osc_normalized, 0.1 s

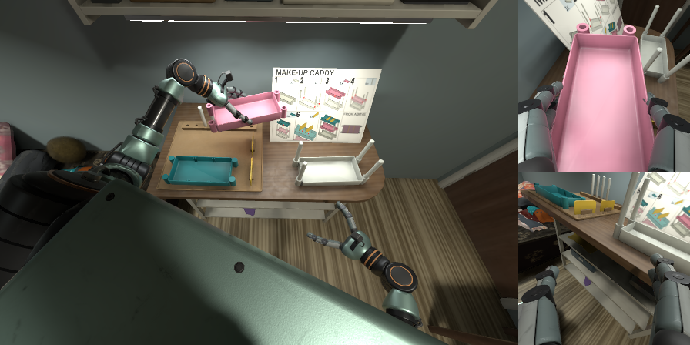R 387 -98 36, 46 82 -35, 89 -40 23, 126, tips 0 -75 146, 12 74 147, -12 74 147. L 597 317 208, 48 -57 -67, -78 -63 -1, 114, tips 0 66 146, 12 -65 147, -12 -65 147. Base. Camera 115 31 677, 47 22 -86, 43 -90 0

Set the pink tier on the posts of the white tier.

[0.000, 0.000, 0.000, 0.000, 0.000, 0.000, -1.00, 0.000, 0.000, 0.000, 0.000, 0.000, 0.000, 0.000, 0.000, 0.000, 0.000, 0.000, 0.000, 0.000, 0.000, 0.000, -0.57, 0.000, 0.000, 0.000, 0.000, 0.000, 0.000, 0.000, 0.000, 0.000, -0.069, -0.039, -0.035]
